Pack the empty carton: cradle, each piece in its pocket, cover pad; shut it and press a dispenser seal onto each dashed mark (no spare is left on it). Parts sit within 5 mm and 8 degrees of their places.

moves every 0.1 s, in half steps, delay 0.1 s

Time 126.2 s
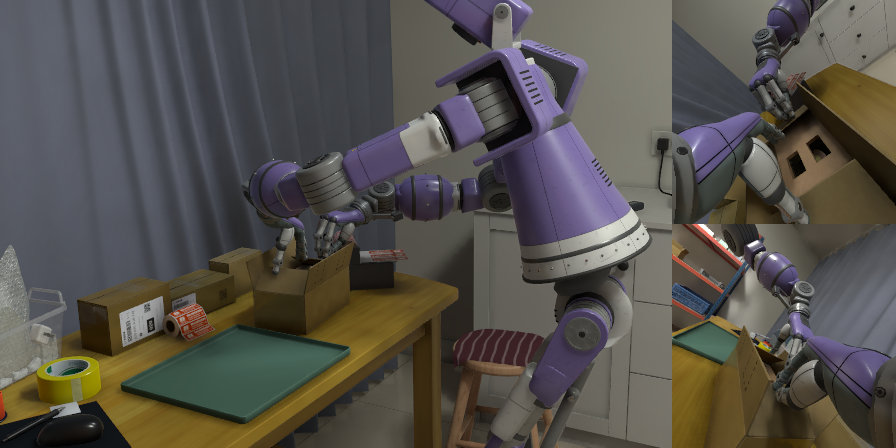C513 R488630739455582464436442449000t515542623i524550625m506550625r490541560e595599767 L469629725491599506455501411096t515514622i524395624m507393626r490460566e492566639

R498508494 L508528518
R500502500 L505522509
L501514502
L500510500
L500510500
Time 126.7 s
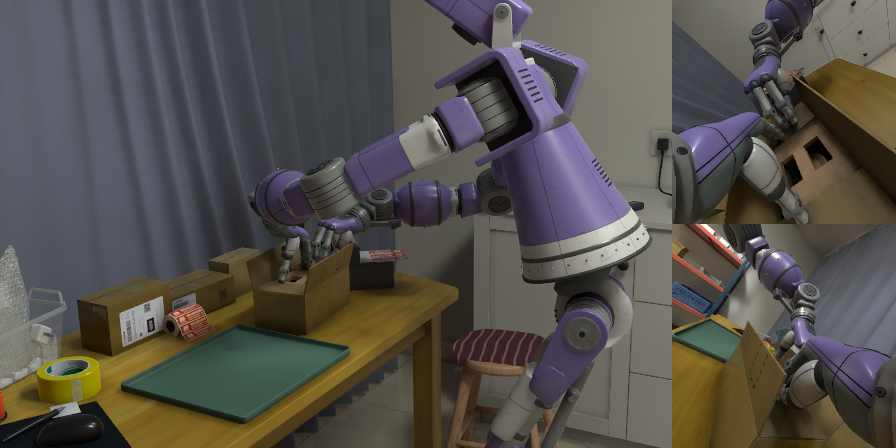C513 R487632738455582464436442449000t515542623i524550625m506550625r490541560e595599766 L470634728491599506455502411096t515512623i524395624m507393625r490460566e493569642

hold
hold
R502456499500506500500 Lm499500500
R503416497500510500500
R503436497e512462553 Lt500498501
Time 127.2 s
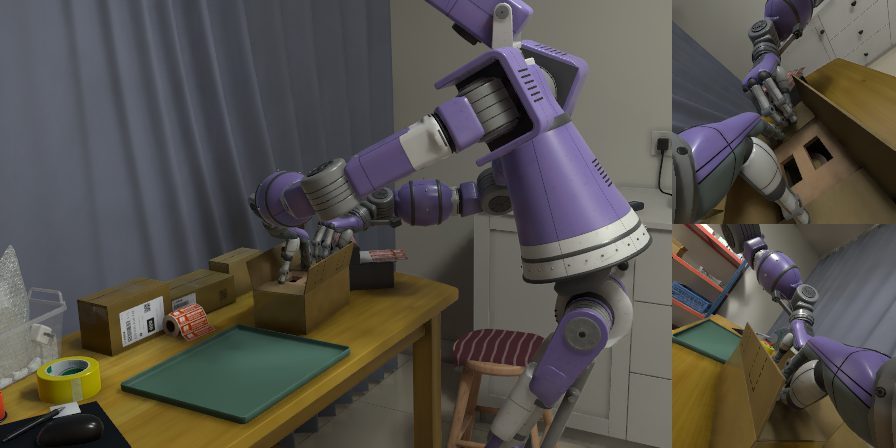C513 R487625738454582466435443451000t515542623i524550625m506550625r490541560e597597770 L470634728491599507455502411096t515513623i524395624m507394625r490460566e494569642

R499480498500502500500e499452558
Re493450553
Re490452544 L499508498
Re488454540 Lt500497501m499499500
Re486456534
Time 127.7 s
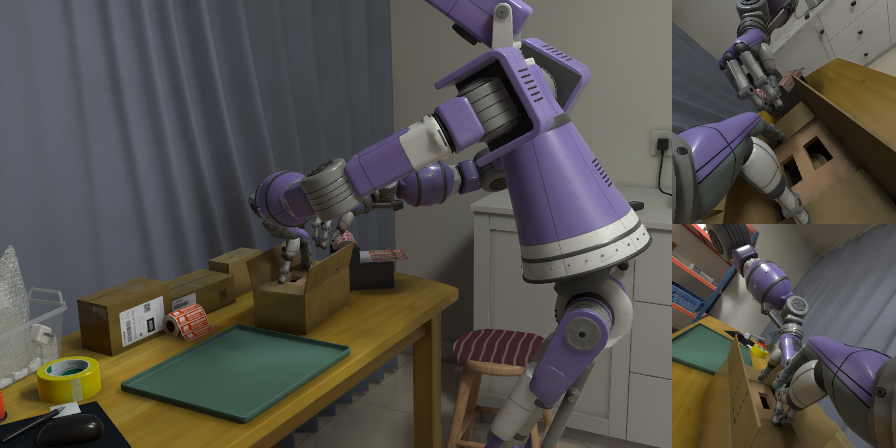C513 R488620738453582467434443452000t515542623i524550625m506550625r490541560e595584783 L470634728491599507455502411096t515513623i524395624m506394625r490460566e494569642

Re486460528
Re487462524 Lm500499501
Re488468519
Re488470515
Re489474512
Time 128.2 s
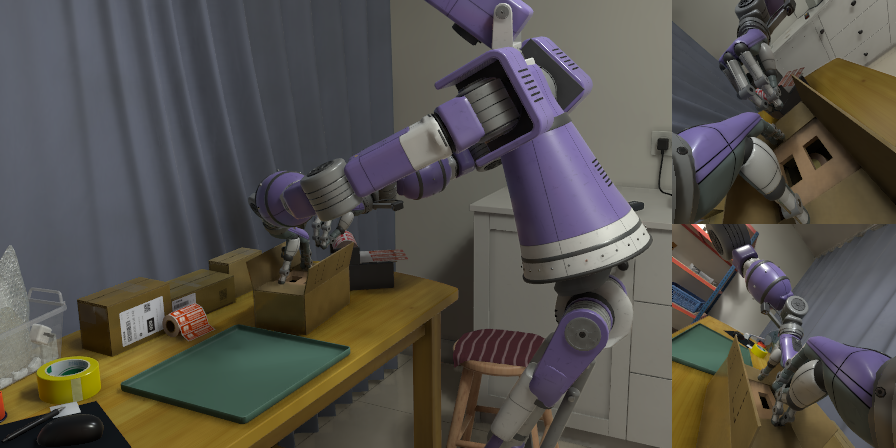C513 R488620738453582467434443452000t515542623i524550625m506550625r490541560e592576789 L470634728491599507455502411096t515512623i524395624m506394625r490460566e493569642

Re489476510 Lt501498501
Re491478510
R507488496500508500500t501501500i499500500r500500501
R518470485500522500500t501497500i500504500m501505500r500499503
R528462476499530503500t501491501i500512502m501511501r500499505
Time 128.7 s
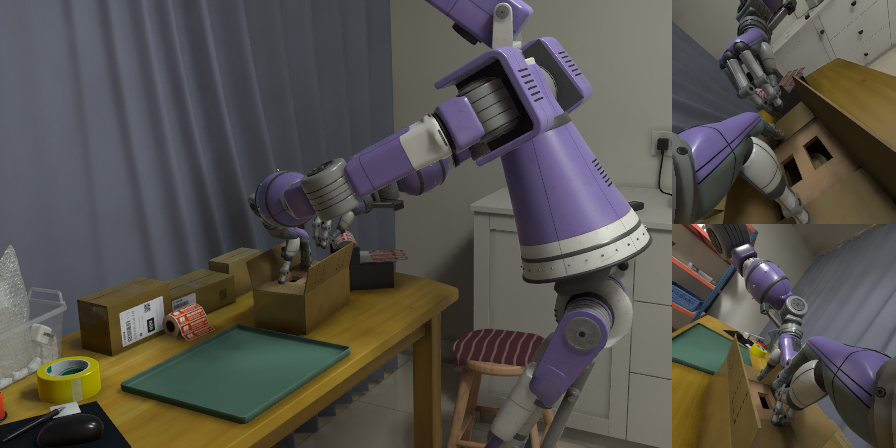C513 R488619737452582468433443454000t515541623i524550625m506550625r490541560e590569792 L470634728491599507455502411096t515512623i524395624m507394626r490460566e494569642

R533470467498534505500t501490501i501511501m501512501r500499505
R536482462499536504500t500493501i500508500
R537496460499536504500m500503500e496516493
R536502458499536504500t499499500e490536482
R536504458499536504500 Lm499499500
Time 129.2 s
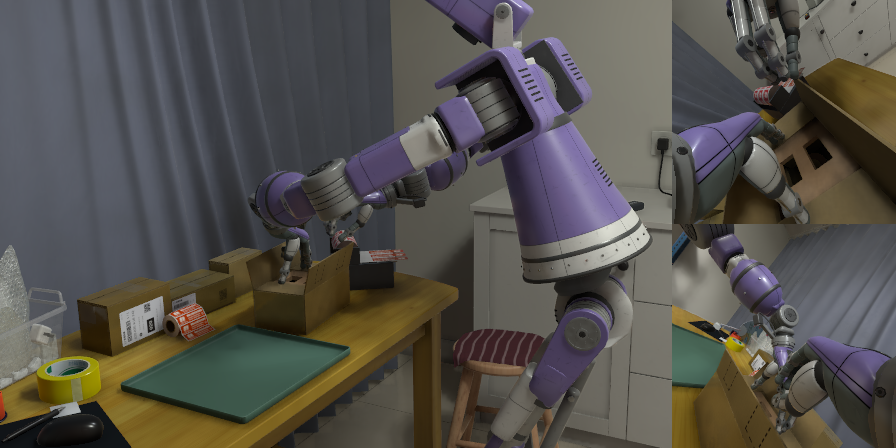C513 R498613727441580486423439480015t516532624i524562626m507562626r490540566e592568793 L470634728491599507455502411096t515512623i524395624m506394626r490460566e494569642

R533510459499536503500
R524518466501536502500e488576447
R513530476501538504500e490576440
R502542487499538504500e487568437
R490546495499534504500
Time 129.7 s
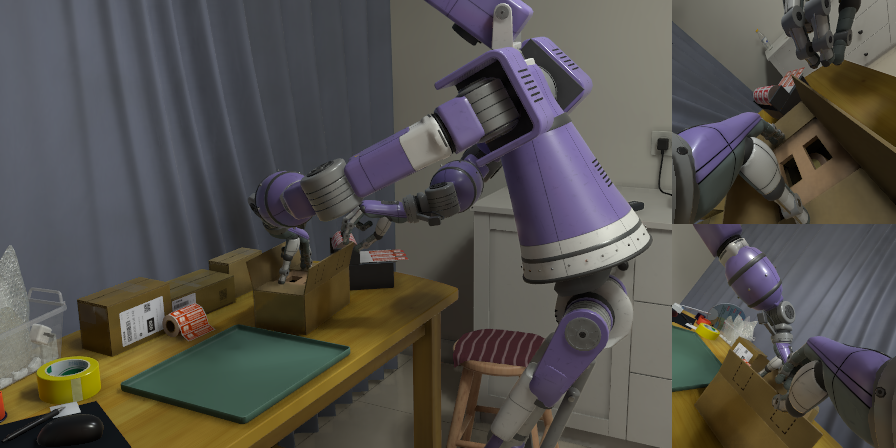C513 R505618719437578507423437508015t515532624i524562626m507562626r490540566e589587779 L470634728491599507455502411096t515512623i524395624m506393625r490460566e494569642

R480542503501528502500
R468530511501518502500
R454512520
R448504526500502500500 Lm500500499
R447504529
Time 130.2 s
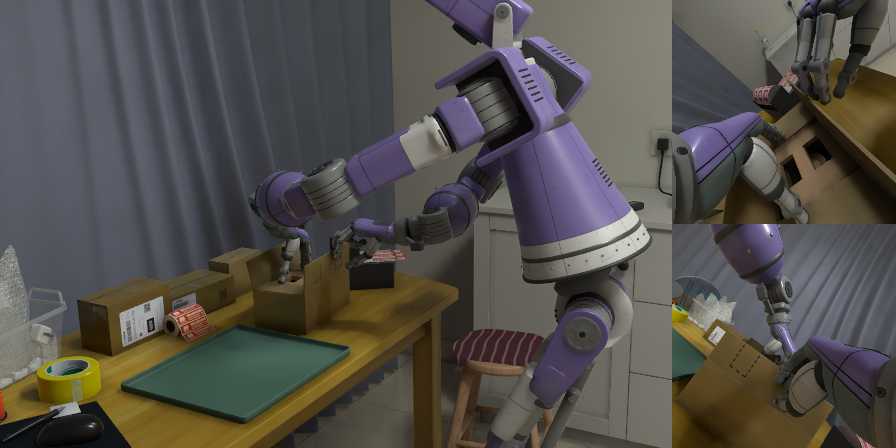C513 R497626722438576518427435521015t515532624i524562626m507562625r490540566e584592772 L470634728491599507455502411096t515512623i524395624m506393625r490460566e494569642

R448514526
R451524523m500502500 Lm500500501
R466526518
R484518510 Lm501500501
R495514504e494498500
